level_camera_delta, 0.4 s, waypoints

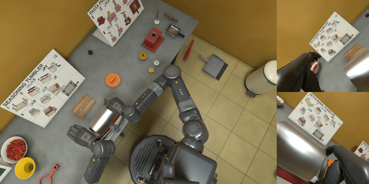R -159 1083 225, -16 98 12, -80 -20 57, 88, tips 15 -4 124, 24 100 125, 6 100 125, -10 43 56, -22 42 51. L -280 972 59, -30 95 -4, 80 23 -56, 96, tips 15 25 116, 21 -119 117, 4 -120 118, -12 -120 113, -28 -116 93. Base. Camera 1225, -1 96 29, 100 1 0

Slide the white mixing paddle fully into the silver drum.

R498503496500500500485t501519501i499489501m500491500r500500500l500500500 L500500500t500500500i500501500m500500500r500501501l500499499
